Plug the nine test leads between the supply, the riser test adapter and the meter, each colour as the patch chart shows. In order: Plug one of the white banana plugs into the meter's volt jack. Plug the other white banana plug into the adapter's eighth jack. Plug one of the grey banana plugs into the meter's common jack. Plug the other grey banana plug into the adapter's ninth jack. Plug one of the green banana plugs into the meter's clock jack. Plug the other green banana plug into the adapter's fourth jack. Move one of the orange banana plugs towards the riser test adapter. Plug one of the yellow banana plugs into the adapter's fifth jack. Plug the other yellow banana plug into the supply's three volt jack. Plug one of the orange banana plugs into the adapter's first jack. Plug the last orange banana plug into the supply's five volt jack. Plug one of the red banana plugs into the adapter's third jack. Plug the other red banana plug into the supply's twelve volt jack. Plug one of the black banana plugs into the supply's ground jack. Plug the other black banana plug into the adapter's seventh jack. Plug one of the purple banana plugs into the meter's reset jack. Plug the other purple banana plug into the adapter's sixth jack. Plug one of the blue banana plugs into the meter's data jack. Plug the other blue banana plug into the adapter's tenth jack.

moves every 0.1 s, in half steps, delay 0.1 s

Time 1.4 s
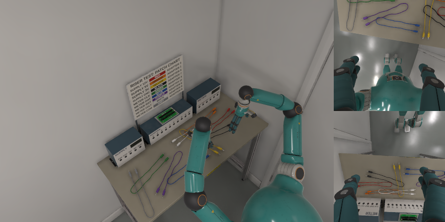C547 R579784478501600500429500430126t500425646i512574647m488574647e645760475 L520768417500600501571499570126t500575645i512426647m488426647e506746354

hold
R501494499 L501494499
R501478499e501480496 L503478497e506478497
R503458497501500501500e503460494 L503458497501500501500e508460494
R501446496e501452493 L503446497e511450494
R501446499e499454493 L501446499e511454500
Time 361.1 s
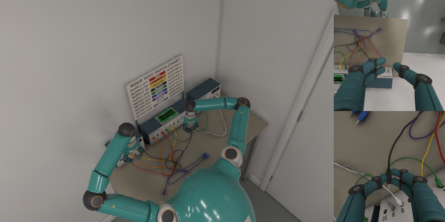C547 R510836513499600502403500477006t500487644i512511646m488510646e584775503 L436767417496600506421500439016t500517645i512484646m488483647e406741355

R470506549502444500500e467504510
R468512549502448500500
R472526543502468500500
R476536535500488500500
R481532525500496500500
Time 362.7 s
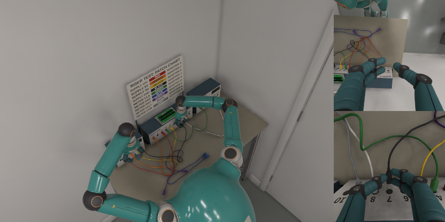C547 R498844530499600501423500436006t500487644i512511646m488510646e569780507 L436767417496600506421500439016t500517645i512484646m488483647e406740355

R491500512
R491500512
R491500512
R489500514
R487500515
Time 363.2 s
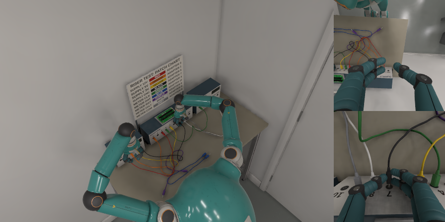C547 R495844533500600500423500436006t500487644i512511646m488510646e565781508 L436767417496600506421500439016t500517645i512484646m488483647e406740355

R489500516
R487498517502498500500
R485498519502500500500
R483500519500504500500
R485500517502504502500t500525486
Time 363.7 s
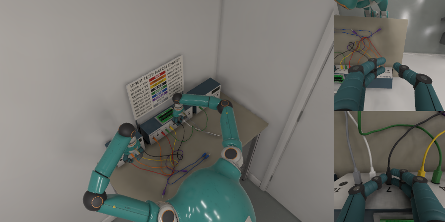C547 R494844535501600499423500436006t500487644i512511646m488510646e562782508 L437767417496600506421500439016t500517645i512484646m488483647e406740355

R487500519506500504500
hold
R487500517500504500500
R491498512
R496500504e502488498
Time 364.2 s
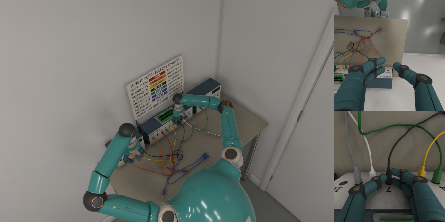C547 R494844535500600500424500435006t500487644i512511646m488510646e563782508 L437767417496600506421500439016t500517645i512484646m488483647e406740355

R498500502e504490498
R498498502
R498498502
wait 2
Rt500513494i500490496m500490496 L481500523500506500500
Rt500499500i500499500m500499500 L464500546500514500500
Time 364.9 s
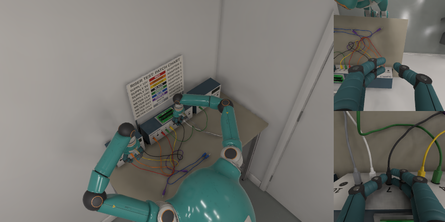C547 R494844535500600501423500436006t500487644i512511646m488510646e564781508 L436767417496600506421500439016t500517645i512484646m488483647e406740355

Rt500499500i500501500m500501500 L453502560500518500500
R500496500t500498500i500503500m500502500 L449502564500518500500
R504472494 L455502556500514500500
R509446482500498500500m500501499 L466502542500512502500e505500528
R514442455500488500500i500502500m500503500 L483500521
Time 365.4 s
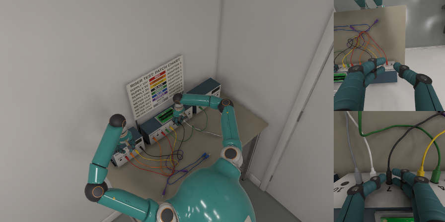C547 R495840534500600501423500436011t500485644i512514646m488513646e566778507 L424767433497600506413500451016t500517645i512484646m488483647e405742367

R511452426500474500500t500499500i500502500
R492472416500456500500t500498501m500503500 L500500500502500500500
R472490413500444500500m500502500
R464500410498438498500i500501500e476492501
R462502410498436500500
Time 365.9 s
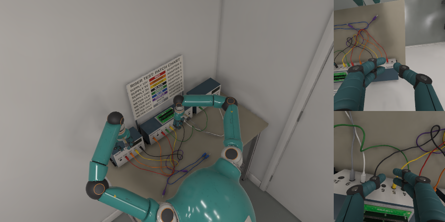C547 R493832513499600501451501413016t500483645i512516646m488516646e567774506 L422767435497600506412500453016t500517645i512484646m488483647e405742367

R462500412500438500500
R462502412500438500500
R462500412500438500500
R462500412498438500500e446500497
R462500412498436500500e440494493
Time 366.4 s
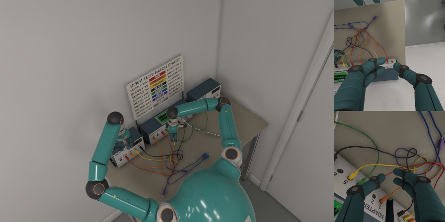C547 R482832489499600501509501400016t500483645i512516646m488516646e554775506 L422767435497600506412500453016t500517645i512484646m488483647e405742367

R462500412500436500500
R464500410500438502500
R464500412498438502500
R464502416498440500500
R466500422500446500500
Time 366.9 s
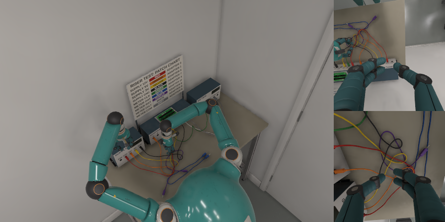C547 R472832465498600499564500423016t500483645i512516646m488516646e535775503 L422767435497600506412500453016t500517645i512484646m488483647e405743367

R473500437500456500500e447500479
R482500453500466500500e465496484
R491500476498482500500
hold
R498500500500500502500
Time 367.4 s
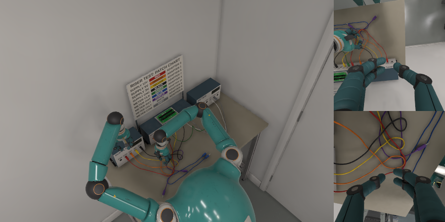C547 R467832452499600498585500447016t500483645i512516646m488516646e526775499 L422767435497600506412500453016t500517645i512484646m488483647e405743367

R500500500
hold
B499500501
B492501510
B481502527
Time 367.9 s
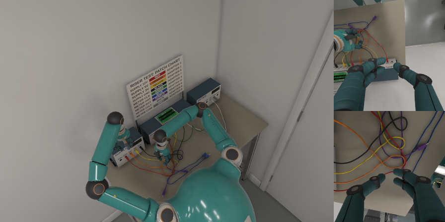C547 R467832452498600498585500447016t500483645i512516646m488516646e526775498 L422767435497600506412500453016t500517645i512484646m488483647e406742365

B469502544
B460502555
B458502558
B461502554
B471502542
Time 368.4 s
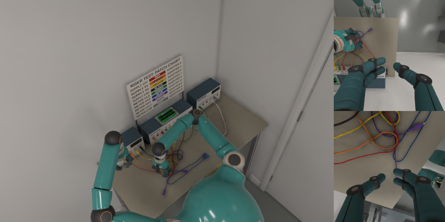C547 R466832424499600498593500464016t500483645i512516646m488516646e514775480 L425767399496600506422500438016t500517645i512484646m488483647e423742326

B483501524
hold
hold
hold
hold
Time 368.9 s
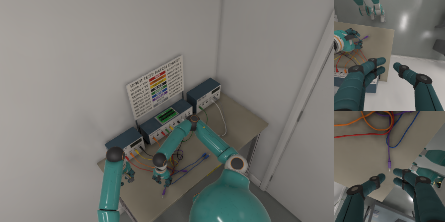C547 R466832416499600498595500469016t500483645i512516646m488516646e512775476 L427768389495600505426500433016t500517645i512484646m488483647e427743318

hold
hold
hold
hold
hold
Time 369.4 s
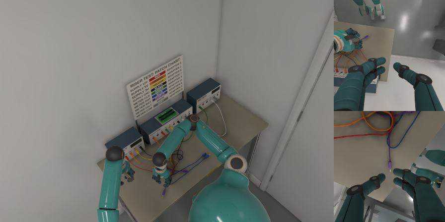C547 R466832416499600498595500469016t500483645i512516646m488516646e512775476 L427767388495600505426500433016t500517645i512484646m488483647e427742318

hold
R499520502t500497500i500503500m500503500
R499540504500502500500
R499552504
R499554502
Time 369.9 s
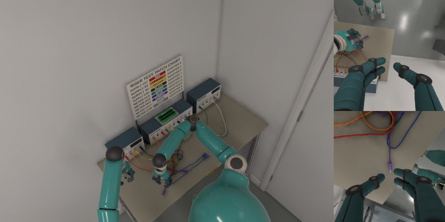C547 R466837416499600498595500469021t500480645i512519646m488518646e512779476 L427767388495600505426500433016t500517645i512484646m488483647e427742318

R502550501
R501538498
R500520500
R500506500
hold
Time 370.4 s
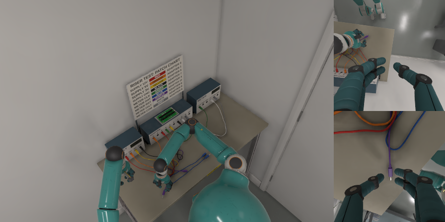C547 R466847416499600498595500469022t500480645i512519646m488519646e511784477 L427767388495600505426500433016t500517645i512484646m488483647e427742318

R500500500
R500502500
R501512498
R502524494
R502532492
R502534494e495512496
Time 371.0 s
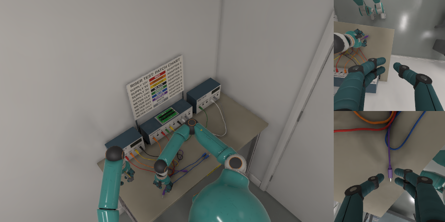C547 R466851415499600498595500469022t500480645i512519646m488519646e511787476 L427767388495600505426500433016t500517645i512484646m488483647e427742318

R501530496
R501522498
R501518498
R500514500
hold
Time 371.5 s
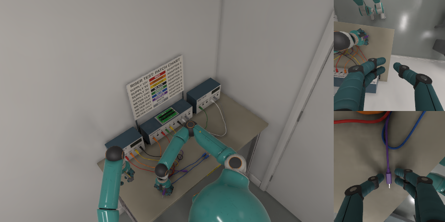C547 R467857414499600498595500469022t500480645i512519646m488519646e510789476 L427767388495600505426500433016t500517645i512484646m488483647e427742318

Ri500500501
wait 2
Rt500505500i500496501m500496500
hold
Rm500496500
Rt500505500i500496500m500496500
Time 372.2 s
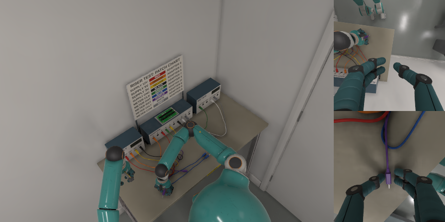C547 R467857414499600498595500469017t500483645i512518646m488517646e510789476 L427767388495600505426500433016t500517645i512484646m488483647e427742318

Rt500505500i500495500m500496500
Rm500496500
Rt500499500i500496500m500501500
Rt500505498i500497499m500496499
Rt500515493i500490496m500488495
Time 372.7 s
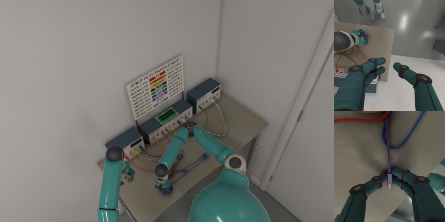C547 R467857414499600498595500469010t500487645i512514646m488514647e510789476 L427767388495600505426500433016t500517645i512484646m488483647e427742318

Rt500525487i500483493m500481492
Rt500526485i500481491m500479490
Ri500480491
hold
Rt500524486
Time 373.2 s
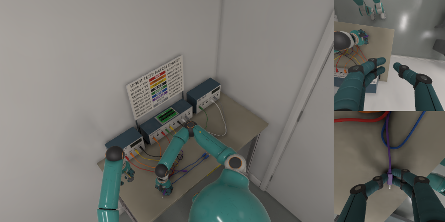C547 R467858414499600498595500469006t500490644i512513645m488512646e510790476 L427767388495600505426500433016t500517645i512484646m488483647e427742318

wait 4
R498486501498502499500
R499452502498504499500
R500414508499514502500
R504390516498528501500
R507384525495544503500e536432513
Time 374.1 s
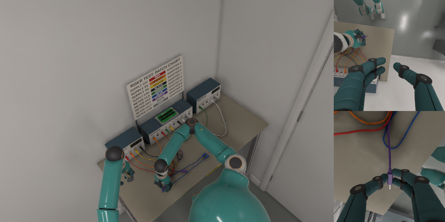C547 R467841416498600496591500458006t500490644i512513645m488512646e513781478 L427767388495600505426500433016t500517645i512484646m488483647e427742318

R507388533493562504500e551430519
R507394538493572504500
R509400538492574506500
R509404538494574506500
R509406540496576507500
